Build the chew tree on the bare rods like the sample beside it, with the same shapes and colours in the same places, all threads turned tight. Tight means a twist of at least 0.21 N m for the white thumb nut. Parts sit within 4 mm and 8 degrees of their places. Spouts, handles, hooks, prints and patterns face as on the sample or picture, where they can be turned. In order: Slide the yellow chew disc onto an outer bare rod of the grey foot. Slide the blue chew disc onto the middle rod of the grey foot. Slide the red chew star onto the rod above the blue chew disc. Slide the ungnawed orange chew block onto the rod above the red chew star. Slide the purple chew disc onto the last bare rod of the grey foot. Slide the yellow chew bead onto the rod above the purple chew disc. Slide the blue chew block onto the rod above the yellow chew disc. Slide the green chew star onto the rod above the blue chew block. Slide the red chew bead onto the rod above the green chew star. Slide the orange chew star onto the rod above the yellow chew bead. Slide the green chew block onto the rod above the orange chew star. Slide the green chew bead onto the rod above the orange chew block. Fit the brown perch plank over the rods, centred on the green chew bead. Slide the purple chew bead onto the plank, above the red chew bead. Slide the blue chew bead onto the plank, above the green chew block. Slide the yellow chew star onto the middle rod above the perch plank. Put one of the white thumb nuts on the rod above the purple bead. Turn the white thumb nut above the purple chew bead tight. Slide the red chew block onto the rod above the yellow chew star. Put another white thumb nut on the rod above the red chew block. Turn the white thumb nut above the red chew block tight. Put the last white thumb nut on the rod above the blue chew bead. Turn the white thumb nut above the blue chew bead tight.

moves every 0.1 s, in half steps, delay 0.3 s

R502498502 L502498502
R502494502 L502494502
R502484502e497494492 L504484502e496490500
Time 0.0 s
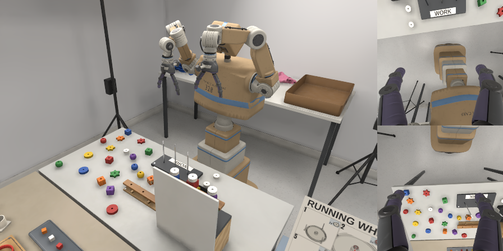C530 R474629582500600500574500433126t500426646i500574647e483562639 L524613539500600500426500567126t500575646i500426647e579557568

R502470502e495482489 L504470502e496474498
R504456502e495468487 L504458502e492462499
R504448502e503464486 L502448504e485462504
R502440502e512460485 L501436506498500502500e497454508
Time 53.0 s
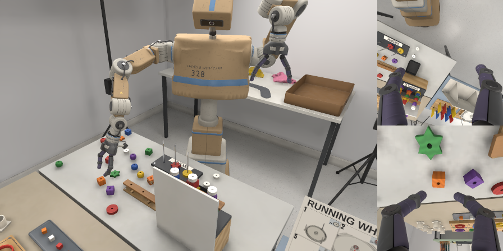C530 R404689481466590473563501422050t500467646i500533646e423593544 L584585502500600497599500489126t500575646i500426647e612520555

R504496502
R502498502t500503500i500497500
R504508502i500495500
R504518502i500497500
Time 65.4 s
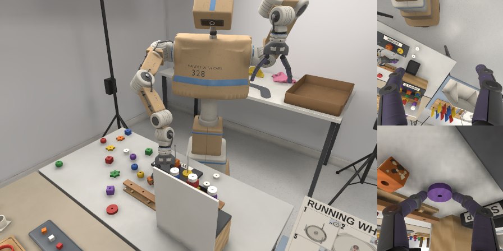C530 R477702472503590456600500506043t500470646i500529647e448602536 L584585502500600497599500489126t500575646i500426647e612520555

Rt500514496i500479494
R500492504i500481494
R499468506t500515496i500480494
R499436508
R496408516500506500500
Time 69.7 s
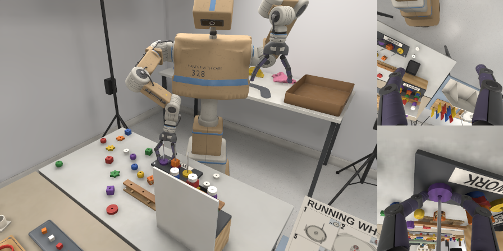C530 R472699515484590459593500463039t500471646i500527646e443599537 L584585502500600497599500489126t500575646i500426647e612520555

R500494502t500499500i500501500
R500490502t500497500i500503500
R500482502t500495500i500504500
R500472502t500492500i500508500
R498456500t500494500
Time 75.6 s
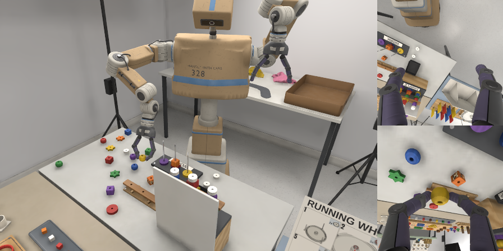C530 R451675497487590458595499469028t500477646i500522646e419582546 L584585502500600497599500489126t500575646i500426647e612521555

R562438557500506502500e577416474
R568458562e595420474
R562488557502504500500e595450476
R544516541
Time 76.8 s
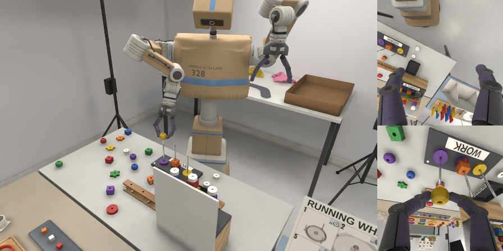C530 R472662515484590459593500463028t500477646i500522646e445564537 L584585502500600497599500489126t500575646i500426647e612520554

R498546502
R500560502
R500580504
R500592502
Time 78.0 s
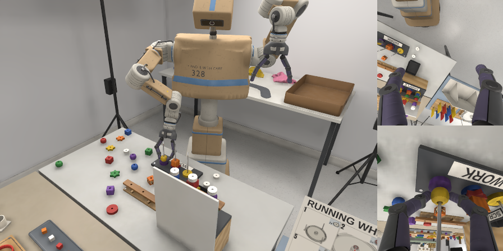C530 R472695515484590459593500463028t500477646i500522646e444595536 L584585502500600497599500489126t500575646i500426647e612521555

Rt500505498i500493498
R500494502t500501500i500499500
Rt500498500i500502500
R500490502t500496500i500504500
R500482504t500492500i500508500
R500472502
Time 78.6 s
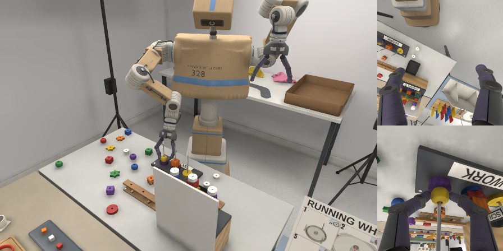C530 R472695515484590459593500463031t500476646i500523646e443596536 L584585502500600497599500489126t500575646i500426647e611521555

R494454495
R485438486i500502500
R468426478
R448422474
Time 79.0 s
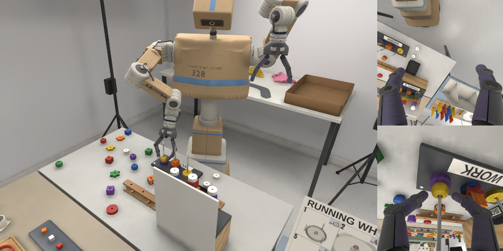C530 R472691515484590459593500463044t500469646i500530646e443594536 L584585502500600497599500489126t500575646i500426647e611521555

R425428484e420440534
R410440498e406446552
R400458515
R394474527
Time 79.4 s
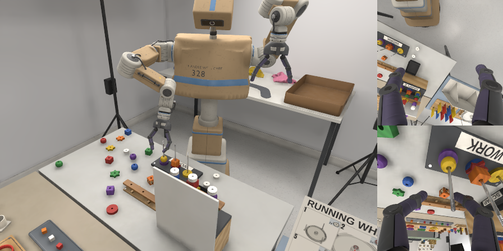C530 R462675510484590459593500463046t500468646i500531646e430580540 L584585502499600497599500489126t500575646i500426647e612521555

R398486535
R405492540e407520601
R422496536e428524589
R438498530
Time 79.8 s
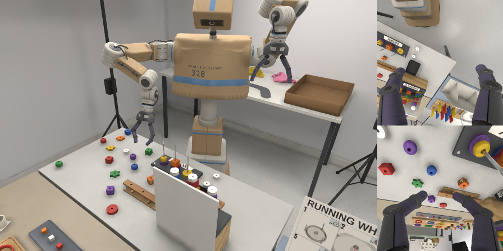C530 R441669515484590459593500463046t500468646i500531646e409576556 L584585502500600497599500489126t500575646i500426647e612521555

R468498517
R491496507
hold
hold
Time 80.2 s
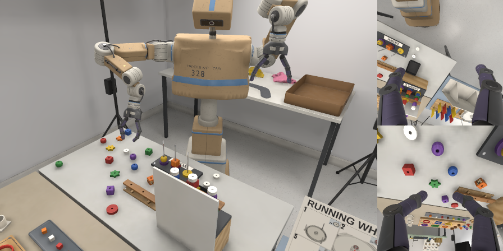C530 R428669520484590459593500463046t500468646i500531646e398579572 L584585503500600497599500489126t500575646i500426647e611521555

B500501499
B502507494
B507518483
B512532470
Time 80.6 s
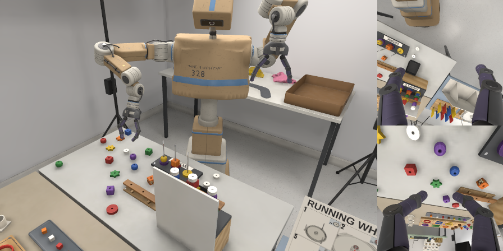C530 R428668520484590459593500463046t500468646i500531646e398579572 L584585502500600497599500489126t500575646i500426647e611521554

B517543459
B520551451
B523557444
B525561441
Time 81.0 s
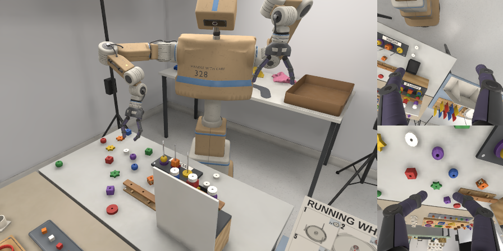C530 R433668523481590460590500456046t500468646i500531646e407579575 L587585493500600497598500482126t500575646i500426647e619521543

B524559444
B522555448
B518546455
B515538464
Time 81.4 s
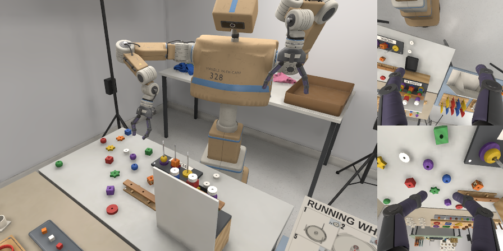C530 R444668527475590464582500442046t500468646i500531646e426579584 L591585473499600498594500466126t500575646i500426647e630521517

B509524477
B504511489
hold
hold
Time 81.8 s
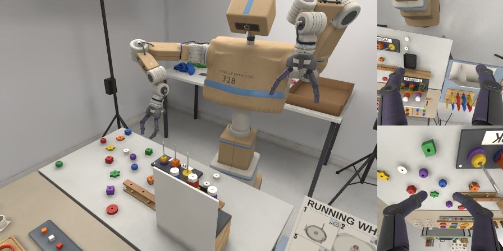C530 R451668528471590467575500434046t500468646i500531646e440579587 L593586459498600498590500456126t500575646i500426647e635521499

hold
hold
hold
hold
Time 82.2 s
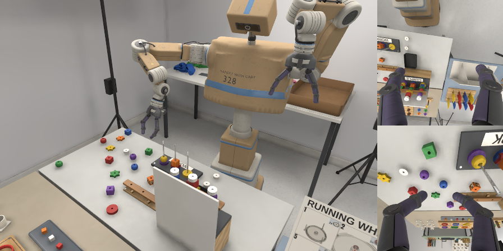C530 R451668529471590467575500434046t500468646i500531646e440579588 L591585459499600497590500456126t500575646i500426647e635521499

hold
hold
R489474505500494500500t500502500i500497500
R471454509500488500500t500506499i500491499
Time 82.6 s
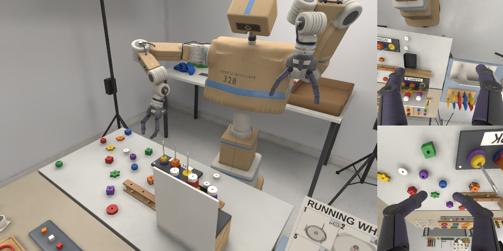C530 R451668529471590467575500434046t500468646i500531646e440579587 L592585459499600498590500456126t500575646i500426647e635521499

R440458520502480500500t500502500i500497500
R415476527502472498500t500499500i500501500
R410492530502466498500
R418502529502462500500
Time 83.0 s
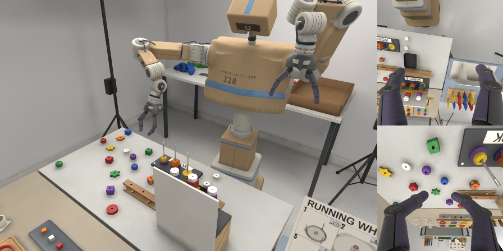C530 R445662531474590465580500440037t500472646i500526646e440578599 L592585459499600498590500456126t500575646i500426647e635521499

R434508529502462500500
R444510530502462500500
R454510533502460500500
R462512536502462502500
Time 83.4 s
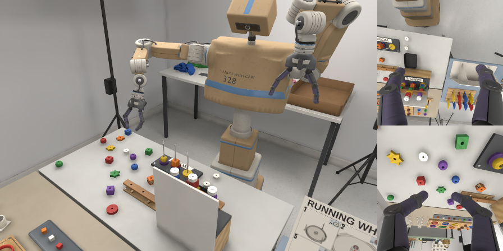C530 R428663536485591462592499462042t500470646i500529646e442583615 L591585459499600498590500456126t500575646i500426647e635521498

R468514537504462502500
R472516537504462500500
R478518538504460500500
R482518538504462502500
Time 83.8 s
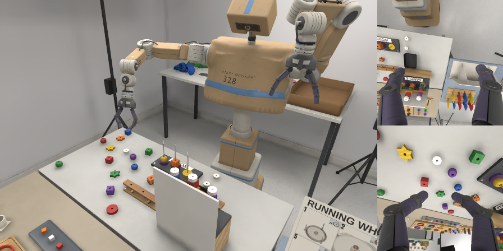C530 R419666544495592461599500488043t500470646i500529646e443584619 L592585459499600498590500456126t500575646i500426647e635521498

R486516539504462502500
R488516541504462502500
R487516543504462502500
R489516545504462500500
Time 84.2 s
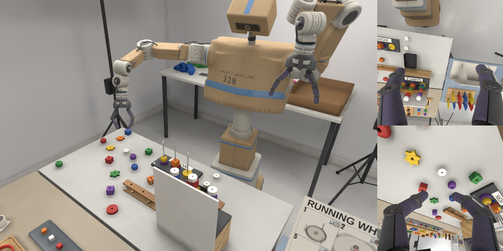C530 R415670551506593463599500515043t500470646i500529646e442585618 L592585459499600498590500456126t500575646i500426647e635521498

R491516545504462500500
R493518548502462502500
R494520554504460504500
R494520558504462502500
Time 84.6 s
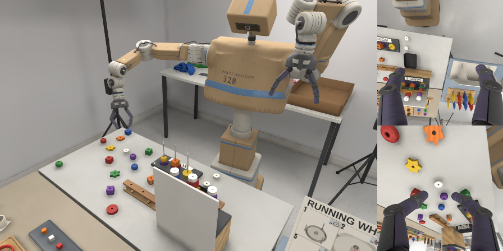C530 R413674559514593467593500537043t500470646i500529646e442585616 L592585459499600498590500456126t500575646i500426647e635521498

R495522566504462502500
R496528574502462502500e500520486
R497538584502466504500e497526494
R497548584502472502500e499528488
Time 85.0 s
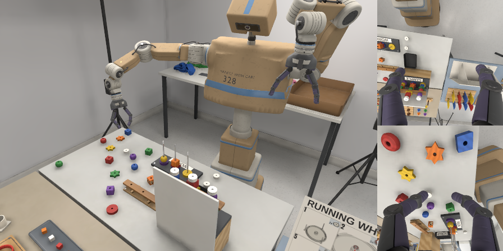C530 R411680572521594475577500564043t500470646i500529646e441586612 L592585459499600498590500456126t500575646i500426647e635521498

R499550564502478502500e500526484
R500544536502484502500
R502526516
hold
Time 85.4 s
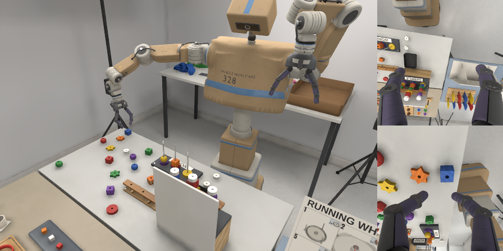C530 R410688587525595480563500578043t500470646i500529646e441590611 L592585459499600498590500456126t500575646i500426647e636520498

hold
hold
hold
hold
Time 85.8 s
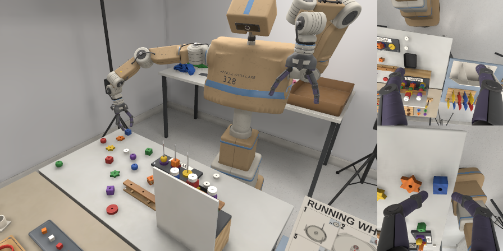C530 R410693590525595482559500581043t500470646i500529646e441594609 L592585459499600498590500456126t500575646i500426647e635521498

R504496500
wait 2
R502506500
R502518500
R502526500
R504526500
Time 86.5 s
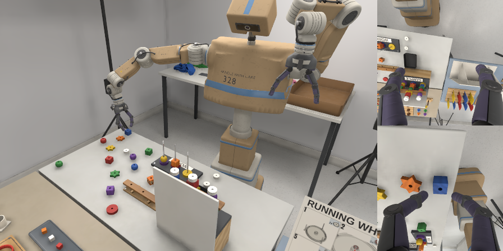C530 R410693590525595481559500581043t500470646i500529646e441593609 L592585459499600498590500456126t500575646i500426647e635521498

R504522502
R504516500
R504508500
hold
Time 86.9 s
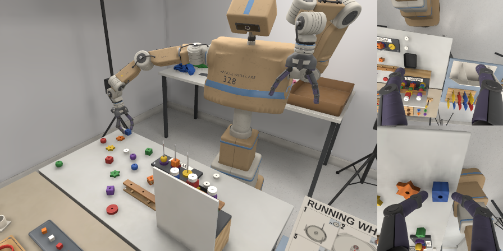C530 R410700590525595482559500581043t500470646i500529646e441598606 L592585459499600498590500456126t500575646i500426647e635521498

hold
hold
Rt500511500i500489500
Rt500503499i500495499
Rt500503500i500497500
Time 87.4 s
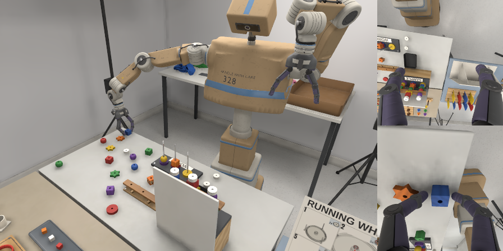C530 R410701590525595482559500581043t500470646i500529646e441599606 L592585459499600498590500456126t500575646i500426647e635521499

Rt500504500i500496500
Rt500504501i500497501
Rt500504500i500496500
Rt500502499i500496499
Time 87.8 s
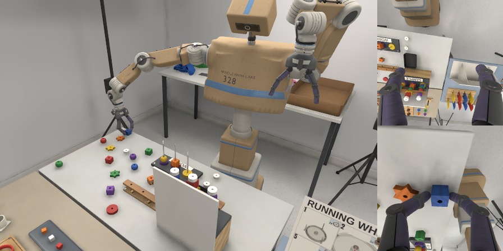C530 R410701590525595482559500581032t500475646i500523646e441599606 L592585459499600498590500456126t500575646i500426647e635521498

Rt500508497i500488496
Rt500513495i500480492
Rt500513495i500480492
R504480498t500514495i500480492
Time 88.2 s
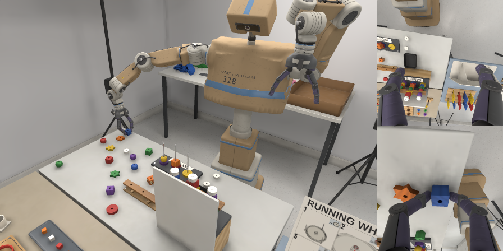C530 R410701590525595482559500581026t500478646i500521646e441599606 L592585459499600498590500456126t500575646i500426647e635521498

R507450493500502500500
R517424478500506500500
R531412455500510500500
R543418434500514500500
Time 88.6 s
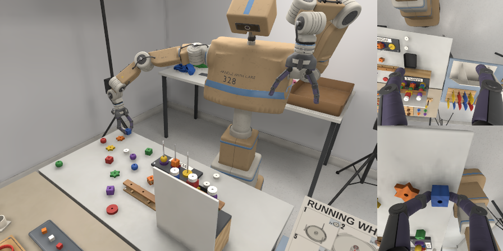C530 R410698589525595481560500580025t500479645i500520646e441596608 L592585459499600498590500456126t500575646i500426647e635521498

R551428417500518500500
R556444410500524498500
R561454406500528498500
R564460410500532498500
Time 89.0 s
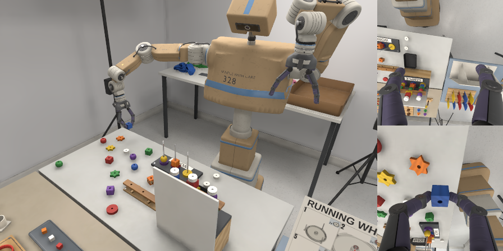C530 R416683579522595479566501575025t500479645i500520646e442588616 L592585459499600498590500456126t500575646i500426647e635521499

R568460413498538498500
R569462421498540498500
R568466431498540498500
R567466437498542500500
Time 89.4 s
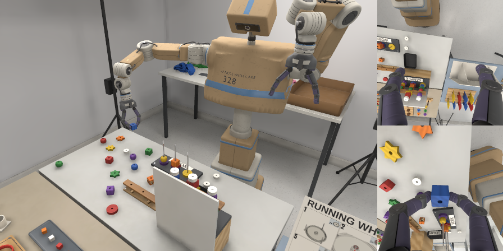C530 R427674560518595476580500560024t500479645i500520646e443586619 L592585459499600498590500456126t500575646i500426647e635521498

R566468445498542500500
R568468451500542498500
R569470453500542498500
R569470455500542498500e490482445 Le496500500
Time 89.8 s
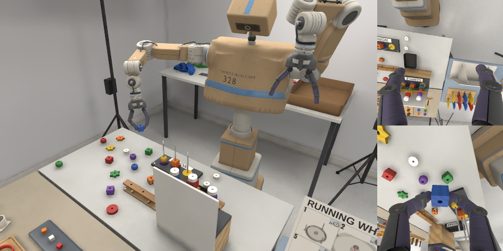C530 R440668545510595471594501535024t500479645i500520646e442585617 L592585459499600498590500456126t500575646i500426647e635521499

R569472457498542500500
R571470453498542500500
R574474452500542498500
R576474446500542498500
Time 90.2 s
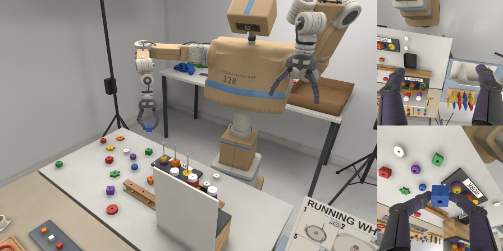C530 R453662535502595469600500506024t500479645i500520646e440583609 L592585459499600498590500456126t500575646i500426647e635521499

R583476441500542498500e528452356
R588476435500540498500e553432345
R588478429500538500500e575426347
R589482425500534500500e594438359
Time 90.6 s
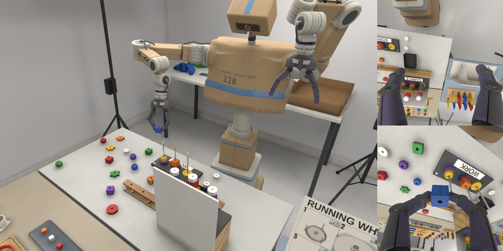C530 R470657523492595470597500474024t500479645i500520646e442576581 L592585459499600498590500456126t500575646i500426647e635521499

R589486421500530500500e602458376
R589496423500524498500e604474397
R589508421500520498500e602494409
R573522436498514500500e586516429
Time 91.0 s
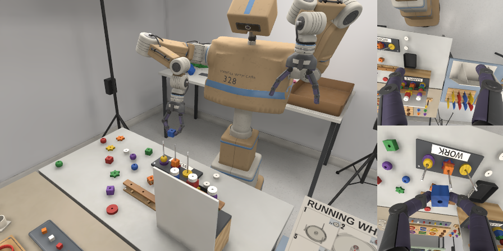C530 R485654510485595473589501454024t500479645i500520646e454565558 L592585459499600498590500456126t500575646i500426647e635520499

R549538459498510500500
R524536481
R507520495498502498500
hold
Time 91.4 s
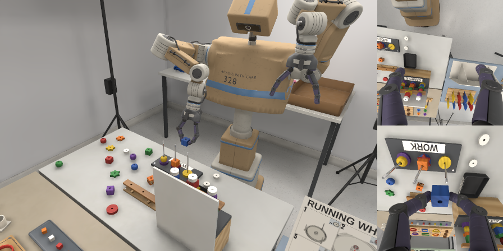C530 R502659494481595475581501442024t500479645i500520646e477564536 L592586459499600498590500456126t500575646i500426647e635521499

L500498504
hold
hold
hold
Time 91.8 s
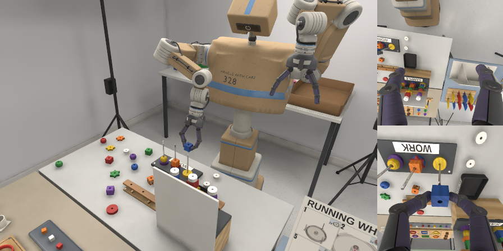C530 R502661493482595475581500441024t500479645i500520646e478567535 L592585459499600498590500456126t500575646i500426647e635521499

R498498504
hold
hold
R500498504500500502500
hold
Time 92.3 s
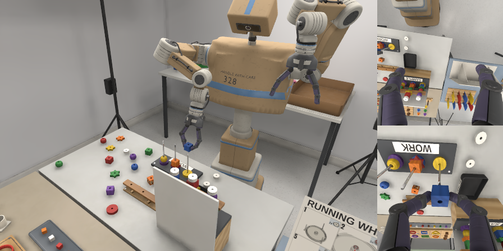C530 R502661493482595475581500441024t500479645i500520646e477567535 L592585459499600498590500456126t500575646i500426647e635521499

R502500502
R502512502500502500500
R500528502
R500546502
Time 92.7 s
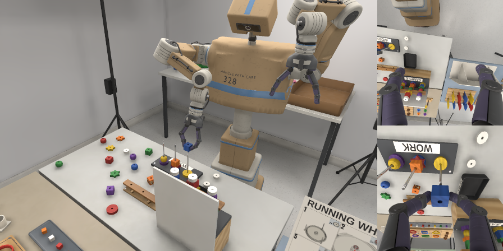C530 R502662493481595475581500441024t500479645i500520646e477567535 L592585459499600498590500456126t500575646i500426647e635521499

R500558502
R500580504
R500592504e512564485
R500594504e511568491
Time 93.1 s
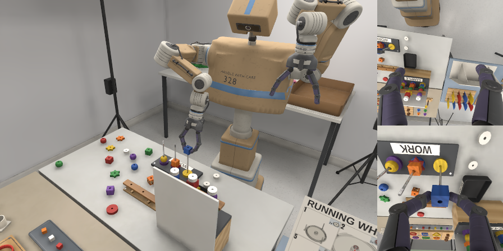C530 R502667493481595475580500440024t500479645i500520646e478571534 L592585459499600498590500456126t500575646i500426647e635521499

R500584502e511564495
R500560504
R500534504
R502512502
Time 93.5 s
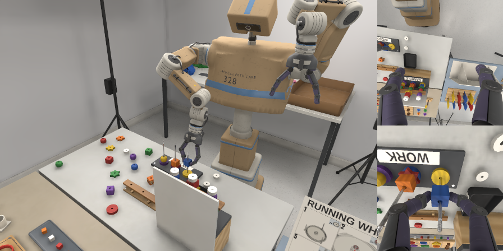C530 R502688493481595476580501440024t500479645i500520646e481587531 L592585459499600498590500456126t500575646i500426647e635521499

hold
R500498502
hold
Rt500510497i500484495
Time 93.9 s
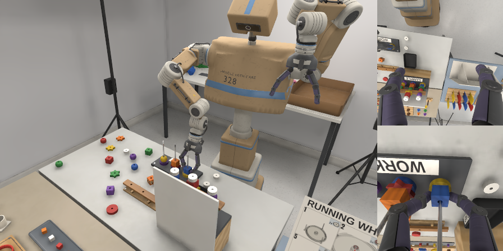C530 R502695493481595475580500440024t500479645i500520646e481591531 L592585459499600498590500456126t500575646i500426647e635521499

R500496502t500503499i500495499
R500494502t500499500i500501500
Rt500497500i500503500
R500492504t500495500i500505500
R502488504t500491500i500509500
R502480502t500493500
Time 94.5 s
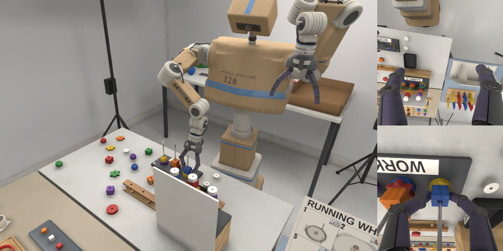C530 R502694493481595475580500440029t500477646i500522646e481591531 L592585459499600498590500456126t500575646i500426647e635521499

R500470502i500505500
R500458502
R500444502
R498428502
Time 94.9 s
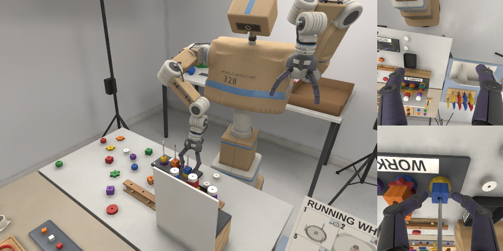C530 R502692493481595475580500440044t500469646i500530647e481590531 L592585459499600498590500456126t500575646i500426647e635521499

R496408502500502500500e493430507
R492394503500504502500
R484388502500504502500
R472392499498504502500
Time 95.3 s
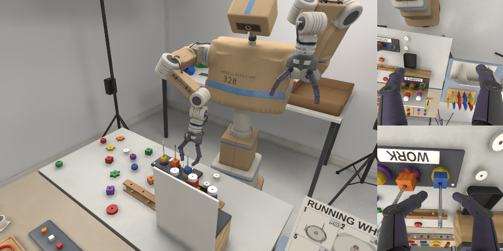C530 R502680493481595475580500440046t500469646i500531647e479582532 L592585459499600498590500456126t500575646i500426647e635521499

R450406497498506502500
R428428496498506502500
R408472494498506504500
R400514493496508504500e454514531
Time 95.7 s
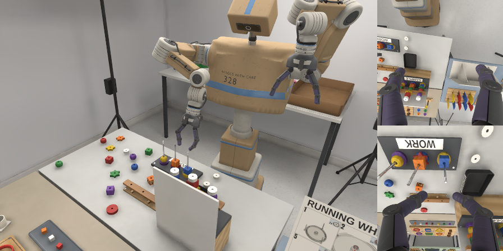C530 R496656492479594474578500437046t500469646i500531647e474563539 L592585459499600498590500456126t500575646i500426647e635521499

R396542493496510504500e457530526
R400548493495510506500
R402550495495508506500
R401552499495508506500
